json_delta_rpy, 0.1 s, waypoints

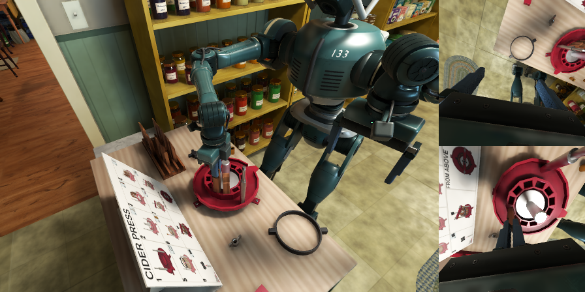R 530 -41 919, 0 0 -100, -95 -33 0, 6. L 400 269 1096, 0 0 -100, 0 -100 0, 110. Base. Camera 828 327 1438, -49 -57 -66, -74 67 -4

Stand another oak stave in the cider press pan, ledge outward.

{"right": {"position": {"x": -0.7, "y": -0.1, "z": -6.1}, "grip": 0.00}, "left": {"position": {"x": 0.2, "y": -0.4, "z": 0.0}}, "base": {"forward": 0.5, "left": 0.3, "turn_left": 0.0}}
